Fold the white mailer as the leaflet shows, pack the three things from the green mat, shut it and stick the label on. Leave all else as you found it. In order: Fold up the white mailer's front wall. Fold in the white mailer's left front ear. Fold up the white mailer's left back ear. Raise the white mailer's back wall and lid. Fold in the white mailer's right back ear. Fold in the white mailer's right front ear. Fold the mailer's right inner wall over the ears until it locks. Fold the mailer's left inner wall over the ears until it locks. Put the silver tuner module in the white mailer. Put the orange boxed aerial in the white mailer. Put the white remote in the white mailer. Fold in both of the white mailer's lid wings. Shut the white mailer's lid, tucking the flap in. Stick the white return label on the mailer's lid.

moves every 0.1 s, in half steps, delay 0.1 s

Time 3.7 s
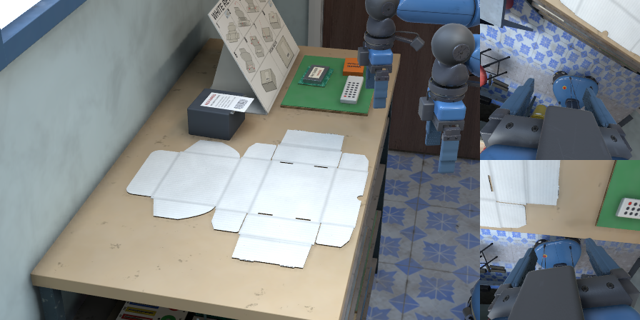C530 R581711682500600500498500600094e659657699 L595695584500600500498500600094e670661596

hold
B501501499
B504504497
L500500500 B508509495
R498500498 B513513492
B517517489
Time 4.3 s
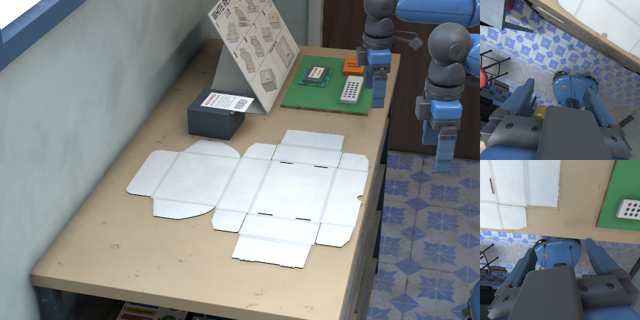C530 R579711681500600500499500600094e657657698 L592694584500600500499500600094e668661594

B520521487
B523525485
B526527483
B529530482
B531532480
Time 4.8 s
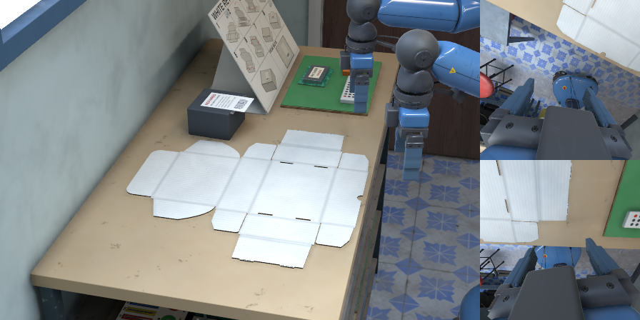C530 R568711676500600500505500600094e648657689 L576695578500600500505500600094e653661585

B532534479
B534534478
B535536477
B535536477
B535536477
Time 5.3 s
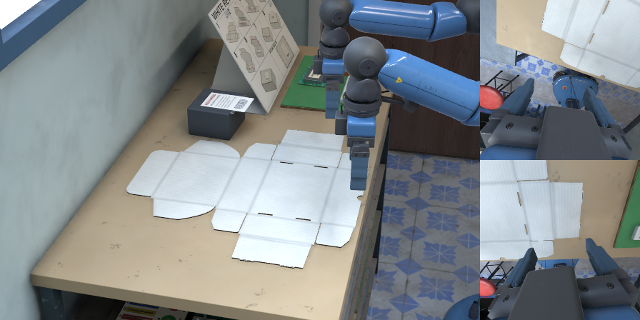C530 R550711669500600500514500599094e630657674 L548695570500600500514500599094e624661570

B534535478
B533534479
B531532480
B530530481
B527528482
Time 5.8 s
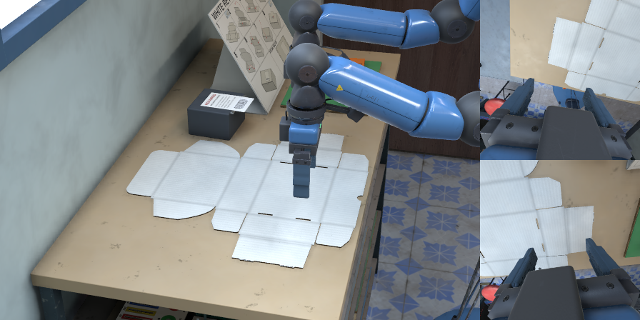C530 R535711665500600500521500598094e616657665 L526695567500600500521500598094e604661561

B524525484
B520522486
B517518489
B513514492
B509509494
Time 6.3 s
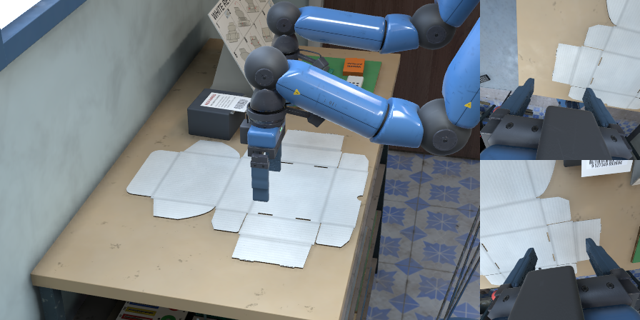C530 R523711662500600500527500596094e603657657 L509695565500600500527500596094e584661554

B505505496
hold
hold
hold
hold
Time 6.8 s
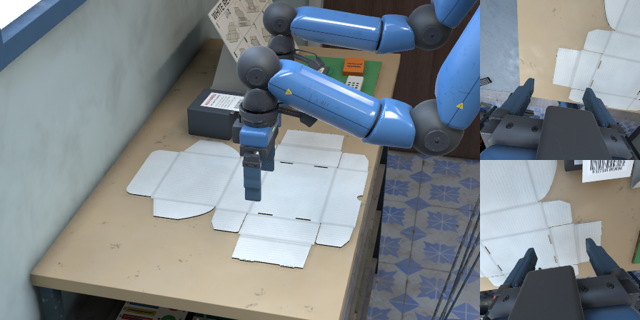C530 R523711662500600500527500596094e602657656 L508695565500600500528500596094e583661554

hold
hold
hold
hold
hold
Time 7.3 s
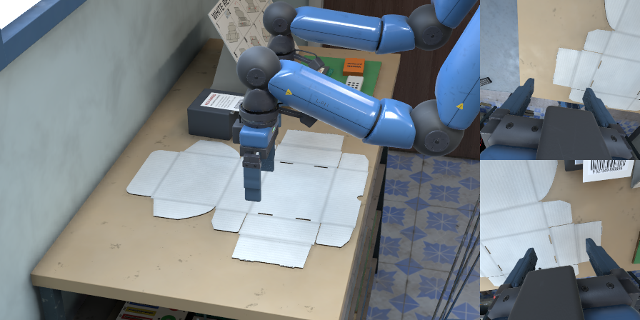C530 R523711662500600500527500596094e602657656 L507695565500600500528500596094e583661554

R505502460502500508500 L538514519504524506460
R510504420504500514500 L573532537506550510460
R514508404504500516500 L589538542506558506460
R512514408504500518500 L589536542504558500460
R511534422504500518500 L587538544504560500460
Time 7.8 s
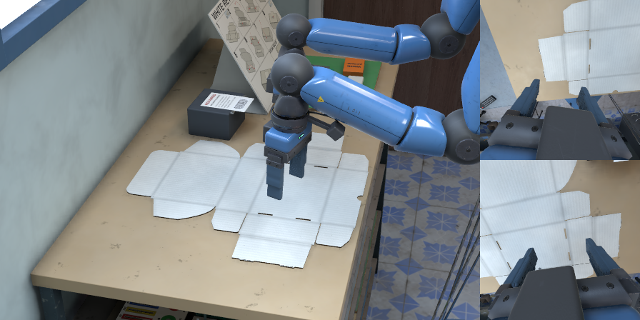C530 R524713646490599503528500596094e608660651 L522701573497600504559498581067e597666553

R507558440504500516500 L583538546506560500460
R503578466502500510500 L581538546506558502460
R500586490500500506500 L583538544506558502460
R500570500 L585538542508558502465
R500546500 L585540542508558502500
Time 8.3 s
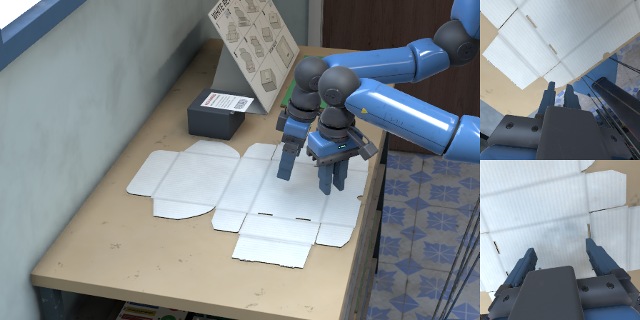C530 R526731635480598506528500596094e615662647 L546712585499599510593497536013e617668549

R500536500 L581546542508558504500
R500534500 L573556539506558504500
R500520500 L548574525506558502500
L522584512506554502500
L502558504506532502500
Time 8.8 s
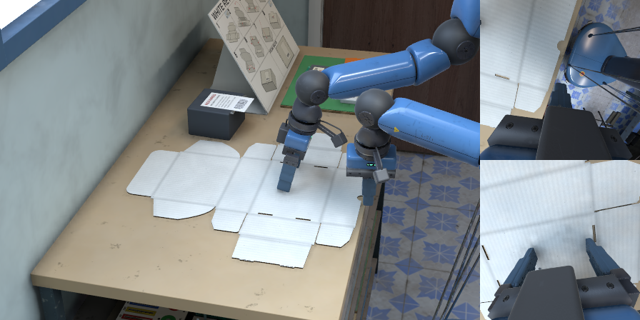C530 R526736635479598506528500596094e614662647 L565731594504599516597500477000e628667541

hold
L496502500
hold
hold
hold
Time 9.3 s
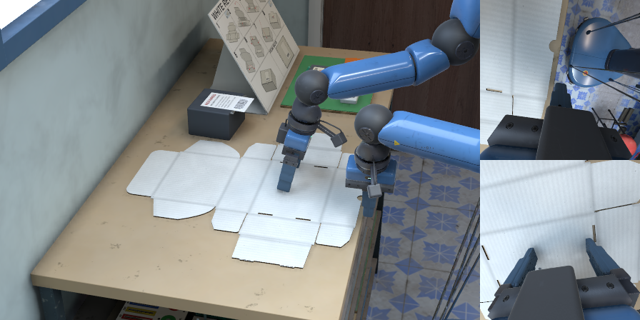C530 R526736635480598506528500596094e614662647 L565733594504598517596501473000e628667541

L492500500
L490500500
hold
hold
L492516502
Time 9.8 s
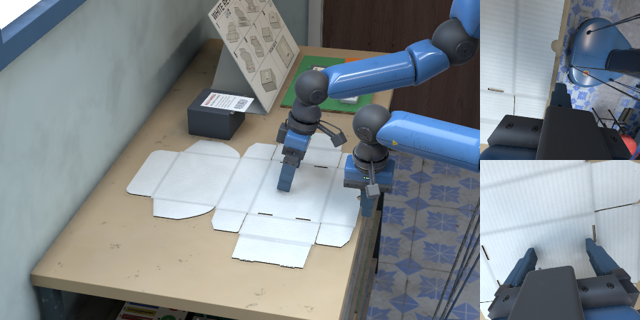C530 R526736635480598506528500596094e614662647 L564733594504598517596501473000e628667542

L488528502
L488520500
L490508500
L490502502
L488500504
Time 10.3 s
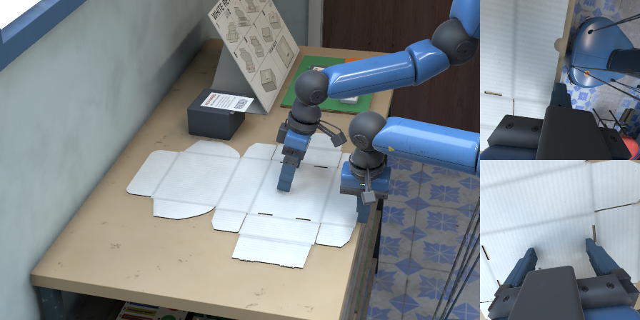C530 R526736635480598506528500596094e614662647 L562737594504598517596501473000e626667543

L488502504
L488504502
L488500502
L488496502
L490488502
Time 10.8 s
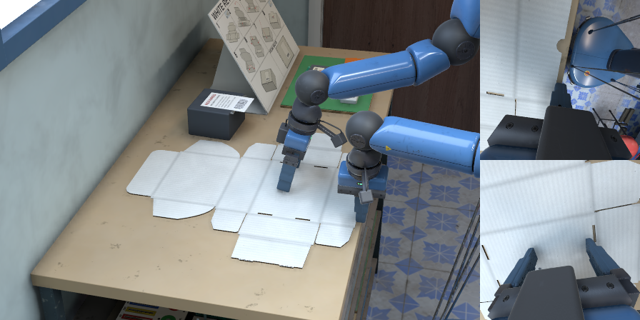C530 R526736635479598506528500596094e614662647 L561737595505598517596500473000e625667544

L490480504
L488474506
L484470506
L480468508
L480470508
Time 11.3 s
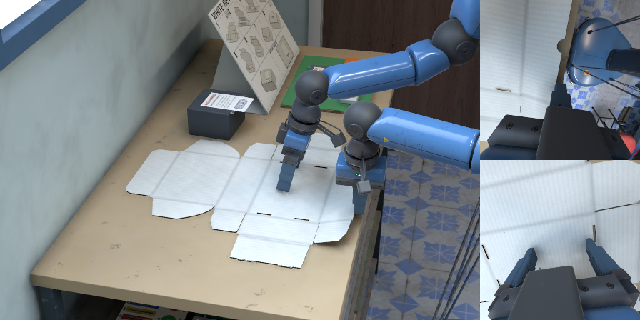C530 R525736635479598506528500596094e614662647 L559731595505598517596500473000e624667544

L506490498
L530512489
L528534491
L512544496
L500536500
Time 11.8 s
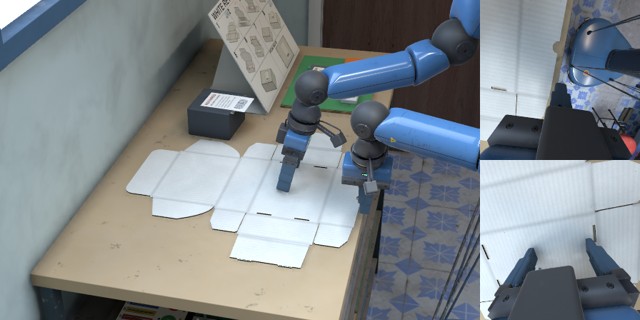C530 R525736635479598506528500596094e613662647 L563734594504598517596501473000e627667542

L492524502
L484512504
L480502504
L482490504
L488482504
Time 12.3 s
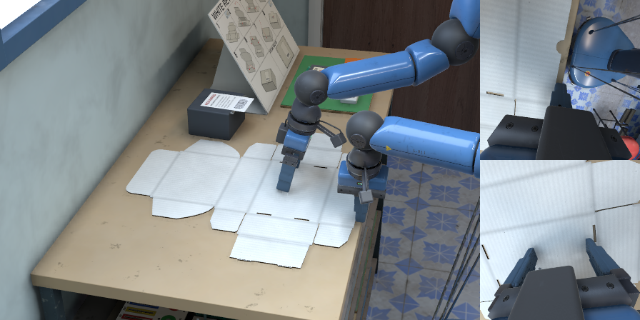C530 R525736635480598506528500596094e614662647 L561736595505598517596500473000e625667544

L484472504
L478466506
L472464509
L466464513
L466472511
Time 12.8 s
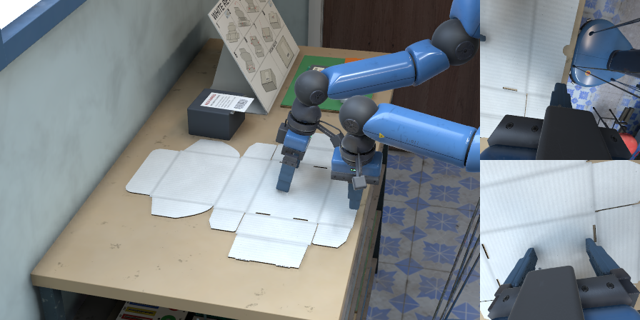C530 R525736635479598506528500596094e613662647 L557728596504598517596501473000e623668545

L464476509
L462478509
L458482513
L448492515500500506500
L436502517502498514500
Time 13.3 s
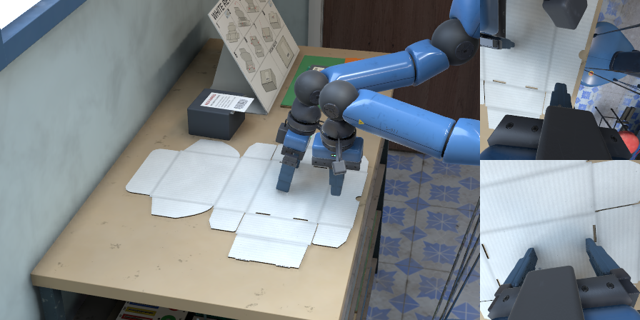C530 R525736635479598506528500596094e613662647 L547722599503598517596501473000e615668550

L430516519504498516500
L434526517504498512500
L458520511502498508500
hold
hold
